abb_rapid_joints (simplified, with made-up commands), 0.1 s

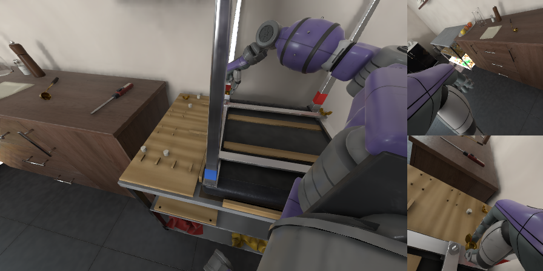R joints 121 99 -79 90 106 -62 -26, 448 -543 136, 1 0 -100, 97 23 1, 5, tips 15 32 124, 16 59 125, 6 45 63, -10 43 56. L joints 37 121 39 81 115 -92 11, 435 408 466, 0 0 -100, -100 0 0, 96, tips 15 12 123, 21 -106 124, 4 -106 125, -13 -107 122. Torso joints 268. Base. Head -50 45. Camera 179 -62 409, 45 -54 -71, -77 -64 0
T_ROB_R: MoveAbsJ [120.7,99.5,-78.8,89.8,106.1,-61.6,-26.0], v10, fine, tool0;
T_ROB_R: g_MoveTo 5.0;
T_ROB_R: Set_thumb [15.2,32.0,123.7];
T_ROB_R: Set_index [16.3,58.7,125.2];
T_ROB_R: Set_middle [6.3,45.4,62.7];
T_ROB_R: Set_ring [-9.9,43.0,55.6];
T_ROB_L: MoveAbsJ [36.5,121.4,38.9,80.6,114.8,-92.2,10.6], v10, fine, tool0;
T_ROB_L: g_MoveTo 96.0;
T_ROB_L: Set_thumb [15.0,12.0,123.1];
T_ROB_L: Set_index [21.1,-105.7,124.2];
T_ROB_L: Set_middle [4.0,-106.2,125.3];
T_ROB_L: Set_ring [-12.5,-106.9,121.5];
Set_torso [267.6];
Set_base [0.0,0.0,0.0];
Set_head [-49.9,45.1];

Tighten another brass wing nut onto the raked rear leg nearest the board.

T_ROB_R: MoveAbsJ [120.3,99.5,-79.2,89.4,106.7,-61.0,-26.8], v50, fine, tool0;
T_ROB_R: g_MoveTo 0.0;
T_ROB_R: Set_thumb [17.3,44.6,119.9];
T_ROB_R: Set_index [17.8,46.5,121.2];
T_ROB_R: Set_middle [6.3,45.5,62.6];
T_ROB_R: Set_ring [-9.9,43.0,55.5];
Set_base [-0.1,0.0,0.0];
